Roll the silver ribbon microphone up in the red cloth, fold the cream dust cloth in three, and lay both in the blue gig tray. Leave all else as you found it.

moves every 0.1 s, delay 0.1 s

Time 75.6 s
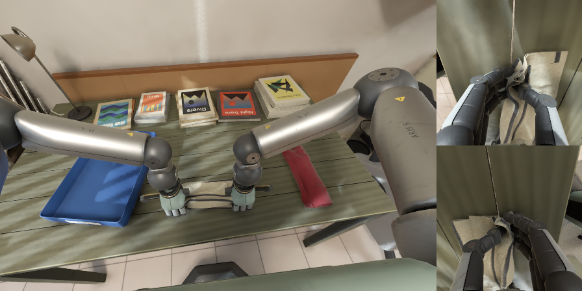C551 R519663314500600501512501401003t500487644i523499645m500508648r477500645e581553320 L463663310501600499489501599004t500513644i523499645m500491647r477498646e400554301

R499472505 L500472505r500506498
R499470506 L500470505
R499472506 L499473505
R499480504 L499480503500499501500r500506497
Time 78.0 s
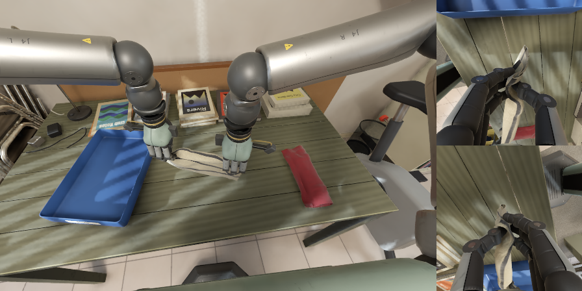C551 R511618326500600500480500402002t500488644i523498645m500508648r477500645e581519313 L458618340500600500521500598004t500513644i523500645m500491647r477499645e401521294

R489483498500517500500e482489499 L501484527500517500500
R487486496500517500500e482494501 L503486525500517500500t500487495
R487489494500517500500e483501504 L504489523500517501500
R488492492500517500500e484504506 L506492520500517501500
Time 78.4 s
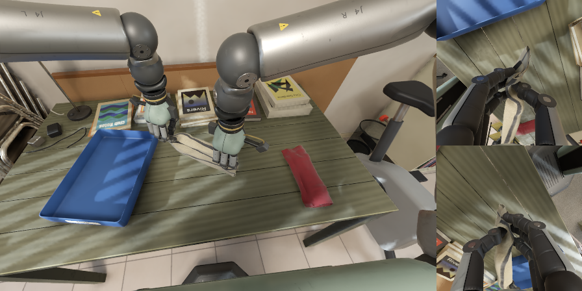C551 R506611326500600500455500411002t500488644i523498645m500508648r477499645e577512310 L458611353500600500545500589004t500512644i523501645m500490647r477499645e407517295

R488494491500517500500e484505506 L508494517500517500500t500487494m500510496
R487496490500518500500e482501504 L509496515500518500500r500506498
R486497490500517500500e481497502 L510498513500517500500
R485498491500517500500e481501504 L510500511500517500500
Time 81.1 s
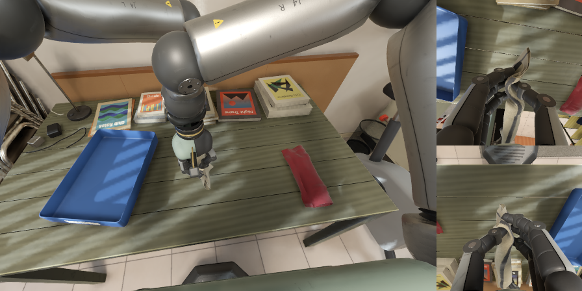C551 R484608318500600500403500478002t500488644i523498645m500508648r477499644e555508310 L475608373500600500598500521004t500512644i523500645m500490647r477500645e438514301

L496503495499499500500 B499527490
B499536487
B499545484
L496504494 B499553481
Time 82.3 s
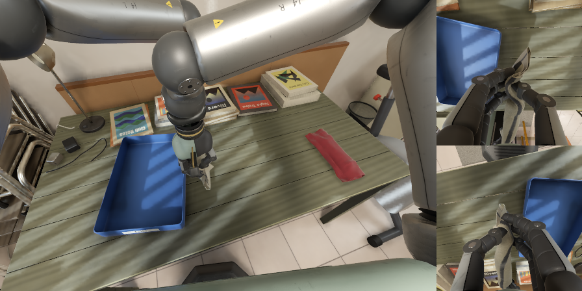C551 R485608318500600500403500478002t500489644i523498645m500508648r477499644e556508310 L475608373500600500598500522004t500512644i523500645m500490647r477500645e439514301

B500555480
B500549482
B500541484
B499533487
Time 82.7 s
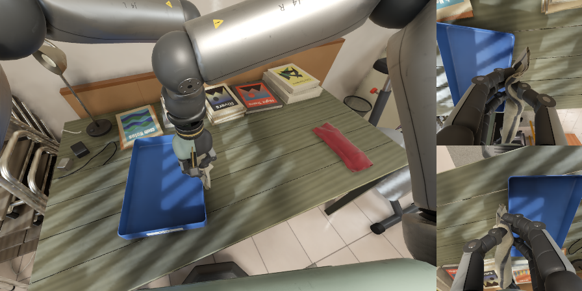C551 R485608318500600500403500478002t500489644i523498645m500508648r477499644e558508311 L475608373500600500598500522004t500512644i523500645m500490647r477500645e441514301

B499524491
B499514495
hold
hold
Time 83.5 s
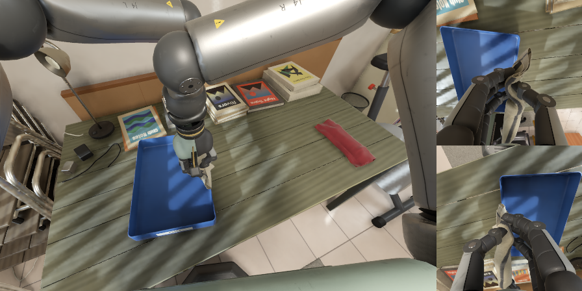C551 R485608318500600500403500478002t500489644i523498645m500508648r477499644e555508310 L475608373500600500598500522004t500512644i523500645m500490647r477500645e439514301

hold
hold
hold
hold
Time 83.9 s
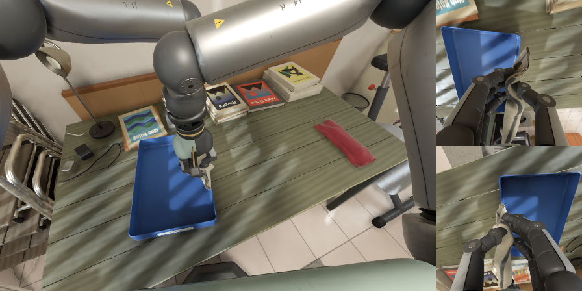C551 R485608318500600500403500478002t500489644i523498645m500508648r477499644e555508310 L475608373500600500598500522004t500512644i523500645m500490647r477500645e439514301

R500500497
hold
hold
hold
R499501497 L497504494
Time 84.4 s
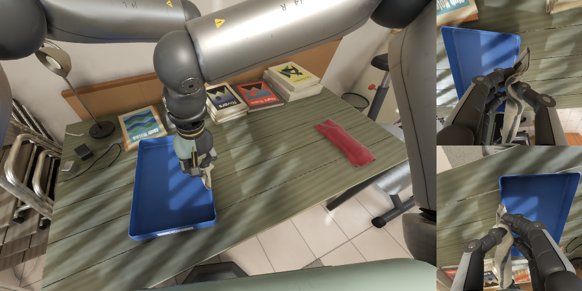C551 R485608318500600500403500478002t500489644i523498645m500508648r477499644e556508310 L475608373500600500598500522004t500512644i523500645m500490647r477500645e439514301

R495503495500501500500 L493506492500500500500
R490507491 L488508490500501500500
R483513487500502500500 L482513487499501500500
R479519485500503500500 L479520485499502500500e493525511
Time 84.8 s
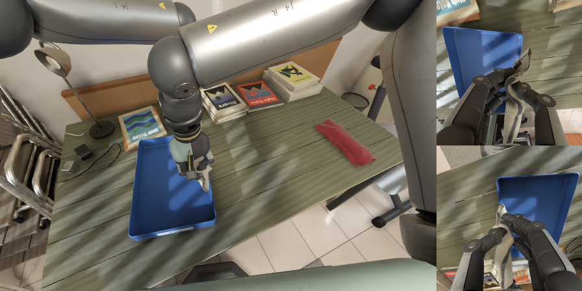C551 R482610317500600500402500479002t500489644i523498645m500508648r477499644e553509311 L472609371500600500598500520004t500512644i523500645m500490647r477500645e435513301

R483527488500503500500 L482528487e495531514
R489534492 L488535491500501501500
R497537496 L496538495
R501540497 L500541496
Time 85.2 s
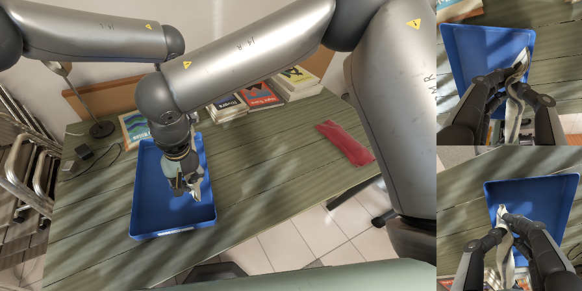C551 R476622313500600500402500482002t500489644i523498645m500508648r477499644e545516313 L466622368500600500598500518004t500512644i523500645m500490647r477500645e427519302

R500540498e490530510 L500541497
R497540497e488529508 L496541496e512546516
R491538496e484531506 L489539496e507546513
R484537495e479532503 L483538494
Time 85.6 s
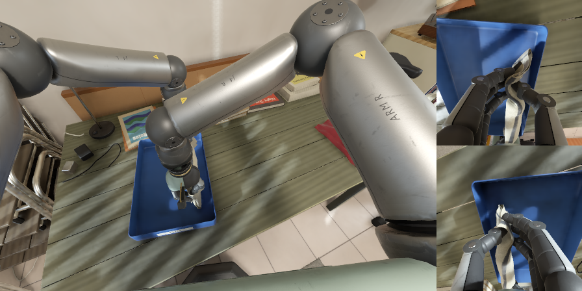C551 R475640313500600500402500482002t500489644i523498645m500508648r477499644e539527317 L464639367499600500598501518004t500512644i523500645m500490647r477500645e425530306

R479534494 L479534494
R476531494 L476531493500500500500e499537506
R475529494 L474529492e498536505
R476526493 L474527492e501530504
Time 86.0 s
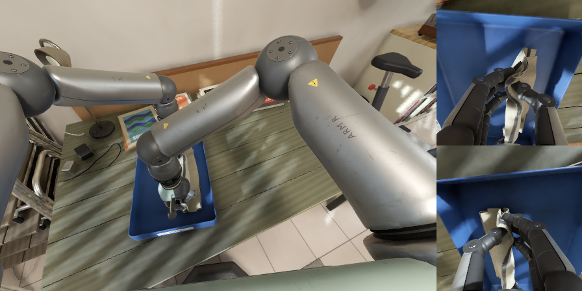C551 R465654311500600500402500482002t500489644i523498645m500508648r477499644e528538316 L455654366499600500598500518004t500512644i523500645m500490647r477500645e419541307

R481520494 L479521494e505525504
R488512495e490522497 L486513495500500500500e508525504
R495506497e497518500 L494506496
Re500511501
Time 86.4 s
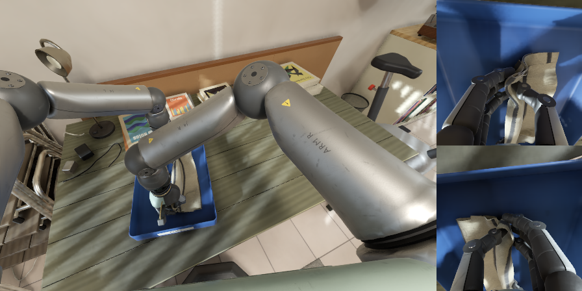C551 R458661309500600500402500482002t500489644i523498645m500508648r477499644e520546314 L448661364500600500598500518004t500512644i523500645m500490647r477500645e413547306

hold
hold
hold
hold
Rt500510495i500499499m500491496r500501500 L499501497t500490496i500502499m500508497r500502499
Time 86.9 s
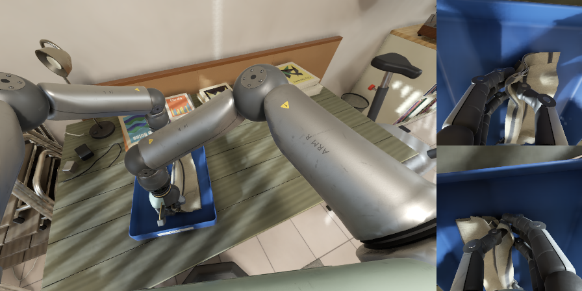C551 R457662309500600500402500482002t500489644i523498645m500508648r477499644e520548314 L448662364500600500598500518004t500512644i523500645m500490647r477500645e412548306

R500501498t500498499i500512502m500503498r500513502 Lt500502499i500489501m500496499r500489501
R499501498t500484501i500524502m500516499r500521502 L498501497t500515501i500480501m500484500r500480501
R498501497t500479501i500527501m500517499r500524502 L497501496t500520501i500476501m500482500r500476501
R498500497t500480501i500522500m500518500r500520501 L496501496t500518501i500481500m500484500r500481500
R498500497t500489500i500514500r500514500 L496501496i500486500r500486500
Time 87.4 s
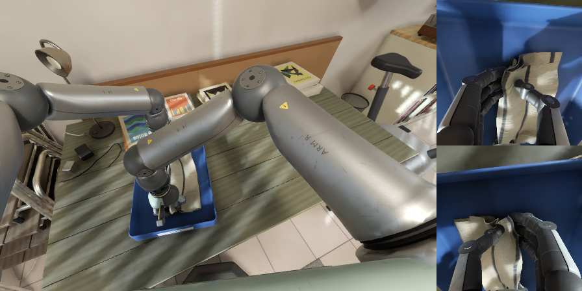C551 R456662309500600500402500482029t500475645i523520647m500522647r477519646e519548313 L447662364500600500598500518031t500525645i523481647m500476647r477481646e412547306

R498500498t500496500i500507500m500505500r500508500 L497500496t500505500
R498500498e500511501 L497500496
R497500497i500501500e500514501 L496501496
R498501497e500513502 L496501496
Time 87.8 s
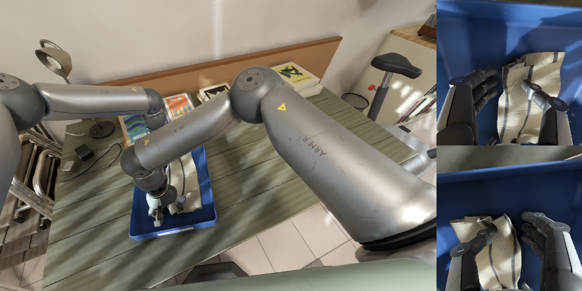C551 R455662309500600500402500482044t500468645i523530646m500530647r477530647e518550313 L445662364500600501598500518044t500532645i523471646m500470647r477471646e410547305

R498501497e499511501 L497501496
R498501497 L497501496
R498501497 L496501496
R498500497 L496500496
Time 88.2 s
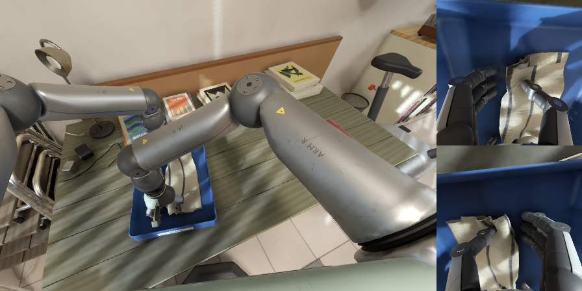C551 R454662308500600500402500482044t500468645i523530646m500530647r477530647e518551313 L444661364500600500598500518044t500532645i523470646m500470647r477470646e410547305

R498495497 L497495496
R499488497 L498487496
R500477497 L499475497
R502467498 L499466496
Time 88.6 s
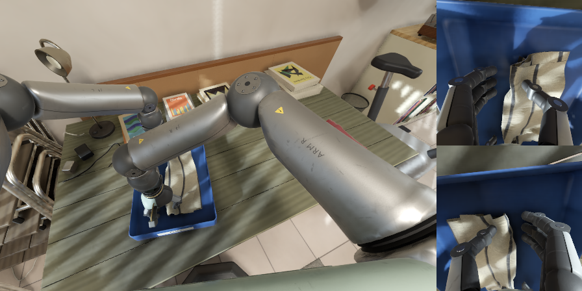C551 R452659308500600500402500482044t500468645i523530646m500530647r477530647e517550312 L443659363500600501598500518044t500532645i523470646m500470647r477470646e408545304

R506463498 L497462493
R512466498t500498500i500502500m500502500r500502500 L493464487
R524476498500501500500t500495500i500505500m500506500r500506500e525485509 L485471477
R537486499t500491500i500509500m500509500r500509500e534489512 L478479468
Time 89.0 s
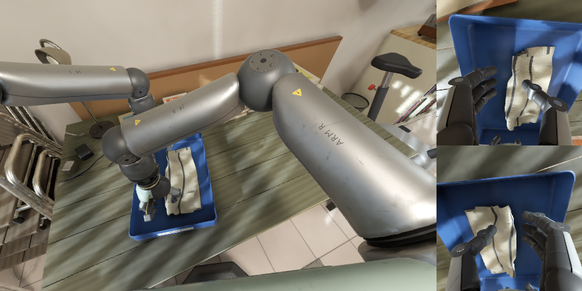C551 R454644308499600500402499482044t500468645i523530646m500530647r477530647e522541314 L441643361500600501598500518044t500532645i523470646m500470647r477470646e403535300

R547494499500501499500t500489500i500511500m500511500r500511500 L473484461
R553499499500502499500t500491500 L470486457
R556501500m500505500 L469488455
R556501500500501500500 L469488455
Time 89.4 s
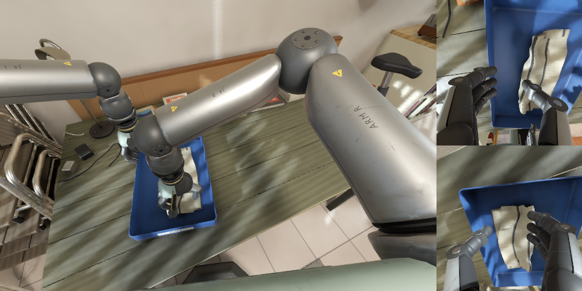C551 R473640309500600500401500484064t500459645i523541647m500541647r477541647e539536319 L430635346500600501598500518044t500532645i523470646m500470647r477470646e387530288

R555500499500501500500e553500505 L469487455
R555500499499502499500e552498501 L469487456500500501500
R553500499e552500498 L471488458
R553501499500501499500e553504495 L473489461
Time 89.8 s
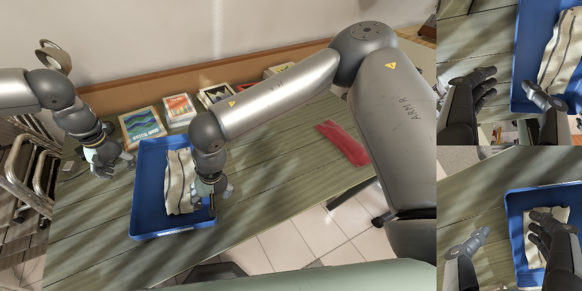C551 R497640310499600500401499486068t500456645i523542646m500542647r477542647e562534321 L416629327500600501598500518044t500532645i523470646m500470647r477470646e371529269

R554501500500501500500e555503490 L480491470
R555501500500501500500e556503486 L487494479
R554500500500501500500e554504482 L495497489
R554500500500502499500e553504478
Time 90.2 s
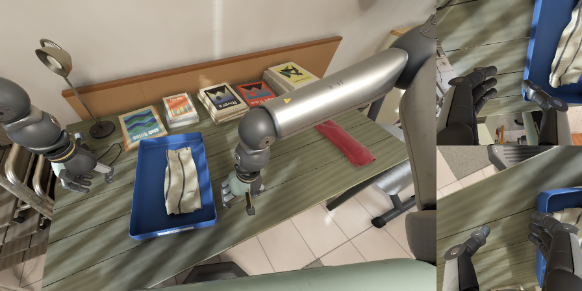C551 R521640311499600500401499488069t500456645i523542646m500542647r477542647e587534317 L407625315500600501598500518044t500532645i523470646m500470647r477470646e363532254

R554501499
R554501499500501499500
R554500499500501500500
R554500500500502500500e543510463 L500500497
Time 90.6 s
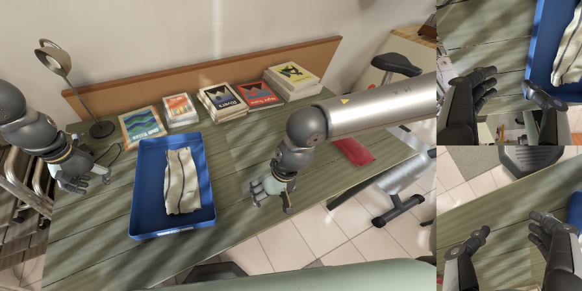C551 R544640311499600500401499489069t500456645i523542646m500542647r477542647e611535303 L407625314500600501598500518044t500532645i523470646m500470647r477470646e363532254

R553500500e536510463
R554500500500502499500e532513462
R554501500e528515462
R555501500e521515465
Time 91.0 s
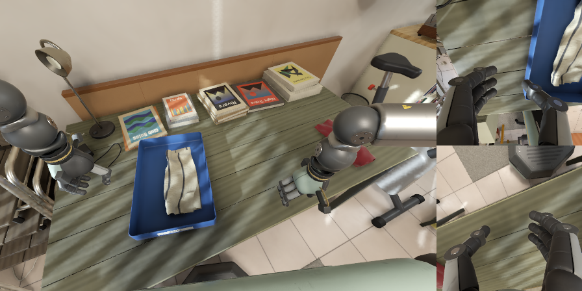C551 R570640312499600501400499492069t500456645i523542646m500542647r477542647e636543276 L406625314500600501598500518044t500532645i523470646m500470647r477470646e362532254

R554500499500501500500
R552500499499502500500
R540499499
R526499498500501499500
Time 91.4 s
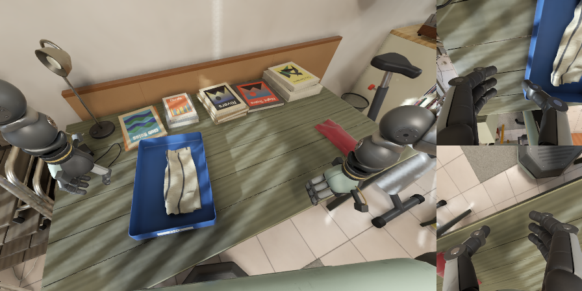C551 R590640313499600500400499494069t500456645i523542646m500542647r477542647e643552259 L406625314500600501598500518044t500532645i523470646m500470647r477470646e362532254

R520500499
R519501500
R520501499501500500500
R515501499501501501500 L500500498
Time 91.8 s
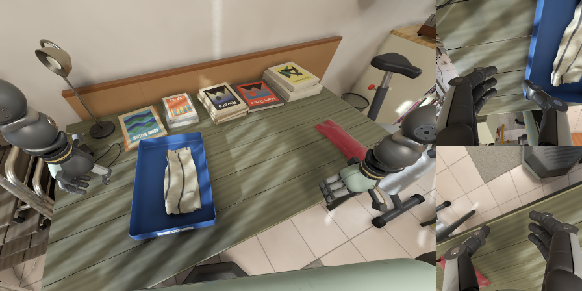C551 R602640314499600500400499495069t500456645i523542646m500542647r477542647e645557249 L406625314500600501598500518044t500532645i523470646m500470647r477470646e362532254

R510502498501501501500
hold
R501501498
R500500498
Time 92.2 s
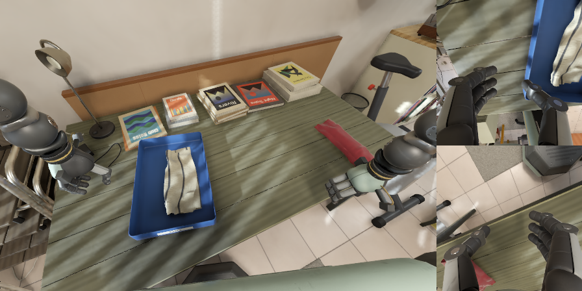C551 R605641314498600502400498495069t500456645i523542646m500542647r477542647e645559247 L406625315500600501598500518044t500532645i523470646m500470647r477470646e362532254

hold
hold
R505503502499500500500 L504501503t500498500i500502500m500502500r500502500
R509505509498500499500 L509503510t500496499
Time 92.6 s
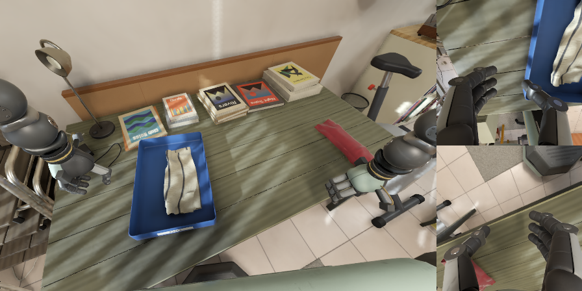C551 R606641314498600502400498495069t500456645i523542646m500542647r477542647e645559247 L406625315500600501598500518044t500532645i523470646m500470647r477470646e362532254

R517504519498499500500 L516506520t500499500i500501500r500501500
R527501526499499500500 L523508529t500496500i500502500m500502500r500501500
R537500530 L528509535t500500501i500501500m500501500e538492557
R544498532501501499500 L531509538500500499500
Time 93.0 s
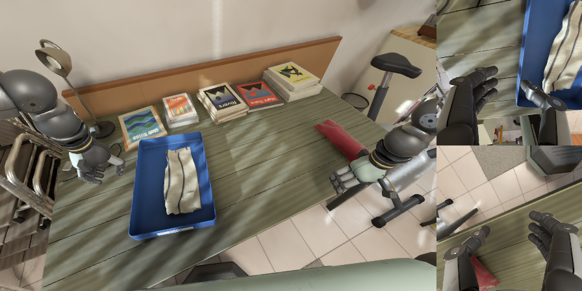C551 R615642324499600499400499494069t500456645i523542646m500542647r477542647e644555253 L414628326500600501598500518039t500529645i523472646m500472647r477472646e368529265

R543498527 L531509538t500501500i500499500
R542498520501501500500 L531510538500500500500
R545498507 L531510539
R546497494500501499500 L530510538500500499500
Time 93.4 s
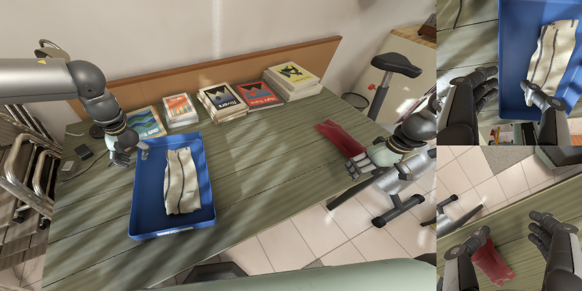C551 R634642335499600500400499495069t500456645i523542646m500542647r477542647e643552259 L428632344499600500598501518040t500530645i523472646m500472647r477472646e383528284

R548496484500502499500 L529511534
R549494480500502499500 L528514531
R549494478500502499500 L526519524
R549495478499502499500 L525524518500500500500
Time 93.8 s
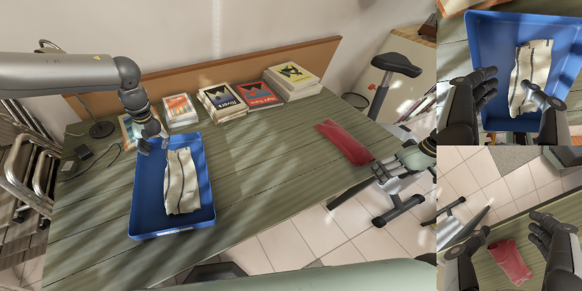C551 R656640329500600499400500497069t500456645i523542646m500542647r477542647e643554254 L440637360500600499598500518040t500530645i523472646m500472647r477472646e399532297

R548495479500502499500 L520526510
R547494479500502499500e493487528 L517525505
R543494479499502499500e492486533 L511519501
R538494482499502499500e490485540 L506513499
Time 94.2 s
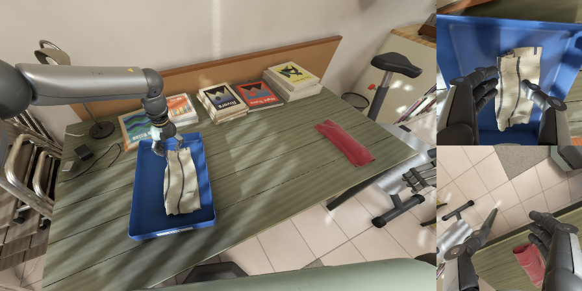C551 R680639320500600498400500500069t500456645i523542646m500542647r477542647e643554254 L450648365500600499598500517040t500530645i523472646m500472647r477472646e412541305

R528494486e490489540 L502508498500499500500
R517494490500501498500
R507497492
hold
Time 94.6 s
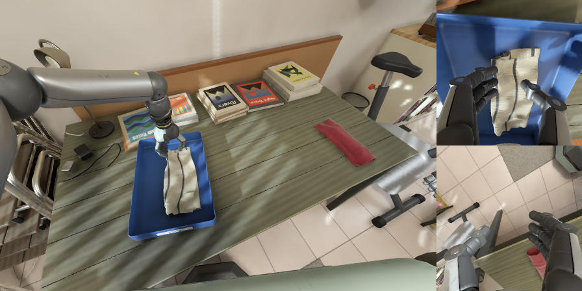C551 R689637317501600498400501502069t500456645i523542646m500542647r477542647e642552258 L451649366500600499598500518040t500530645i523472646m500472647r477472646e413541306

hold
hold
L497506497
L497512497500500501500
L497517497
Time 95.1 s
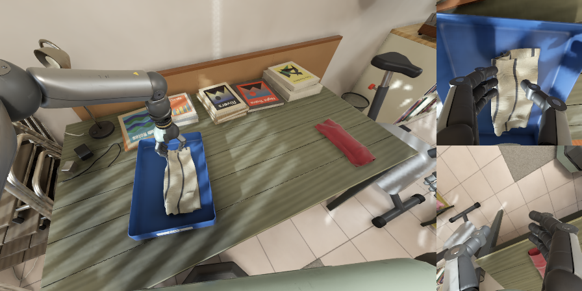C551 R690637317501600498400501502069t500456645i523542646m500542647r477542647e642552258 L451650366500600499598500518040t500530645i523472646m500472647r477472646e413542306

L499519497
L502517498
L506513497
L509509498
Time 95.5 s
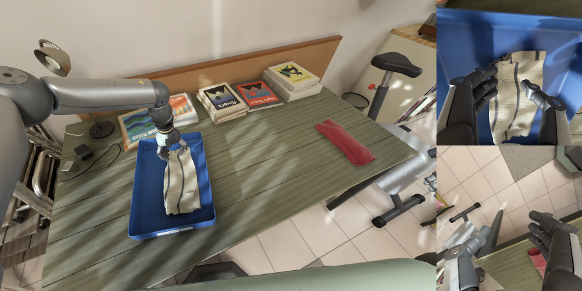C551 R690637317501600498400501502069t500456645i523542646m500542647r477542647e642552258 L451658366499600499598501518040t500530645i523472646m500472647r477472646e416547307

L511507498
L511507498
L511507499
L508506498
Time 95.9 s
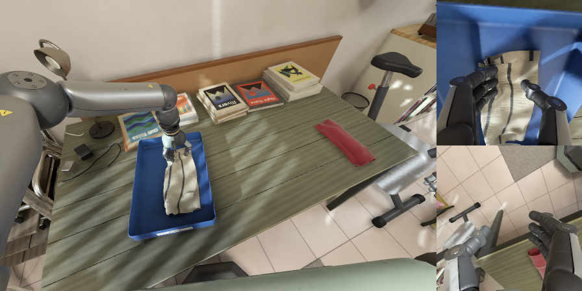C551 R690638317501600498400501502069t500456645i523542646m500542647r477542647e642552258 L456660367499600500598501518040t500530645i523472646m500472647r477472646e420549309

L505506497
hold
hold
hold
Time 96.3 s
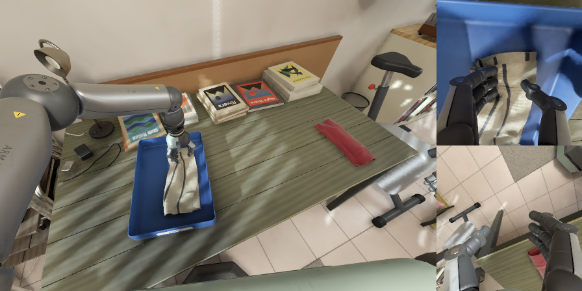C551 R690637317501600498400501502069t500456645i523542646m500542647r477542647e642552258 L459662368499600500598501518040t500530645i523472646m500472647r477472646e422550309

Lr500500501
hold
L499503496499500501500
L499504496
L499504496500500500500
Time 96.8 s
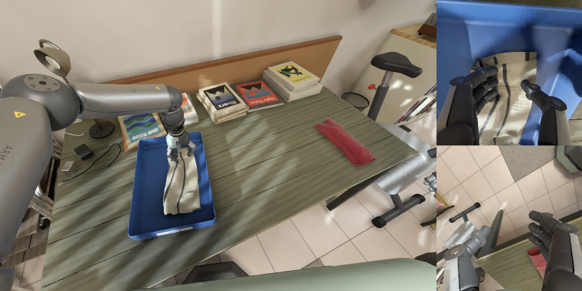C551 R690637317501600498400501502069t500456645i523542646m500542647r477542647e642552258 L459662368499600499598502518040t500530645i523472646m500472647r477472647e423550310

hold
R497497495 L498503495
hold
hold
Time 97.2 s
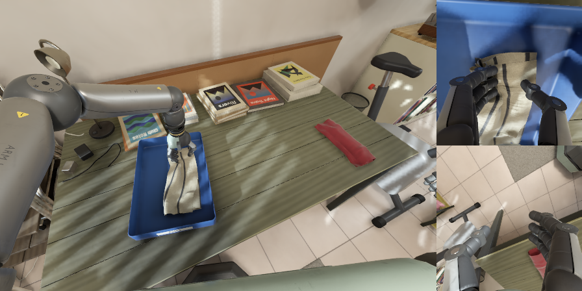C551 R690637317501600498400501502069t500456645i523542646m500542647r477542647e642552258 L459662368498600499598502517040t500530645i523472646m500472647r477472647e423550310

Lt500502500i500499500m500498500r500498500
L497503496t500505500i500495500m500494500r500494500
L496503496t500509500i500492500m500491500r500489500
L494503495t500511500i500489500m500489500r500485500
L494503495t500513500i500488500m500488500r500481499
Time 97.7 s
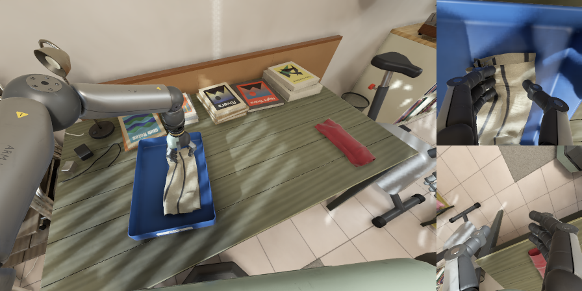C551 R690638317501600498400501502069t500456645i523542646m500542647r477542647e642552258 L459662367498600499598502517054t500536645i523465646m500465647r477465646e422550310

L494503495t500512500i500489500m500489500r500480499
L494503495r500483499
L494503496r500488499
L495503496r500493500
